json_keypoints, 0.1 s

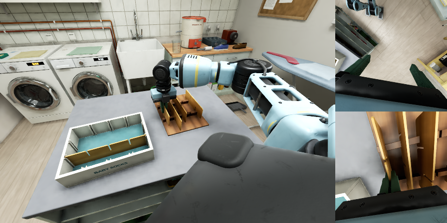R 541 -407 48, 0 0 -100, -47 -88 0, 3. L 356 384 291, 0 0 -100, 0 100 0, 110. Base. Head -46 41. Camera 183 -61 469, 52 -55 -65, -72 -69 0
{"right": {"points": [541.9, -407.6, 168.4, 546.7, -397.2, 48.4, 536.0, -417.4, 48.4]}, "left": {"points": [356.4, 384.4, 411.1, 356.4, 449.4, 291.1, 356.4, 319.4, 291.1]}, "base": [0.0, 0.0, 0.000], "head": [-0.805, 0.713]}

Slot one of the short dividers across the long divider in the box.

{"right": {"points": [541.8, -407.6, 191.9, 546.2, -398.3, 71.9, 536.7, -416.3, 71.9]}, "left": {"points": [356.3, 384.4, 411.1, 356.3, 449.5, 291.2, 356.3, 319.5, 291.1]}, "base": [0.0, 0.1, 0.000]}
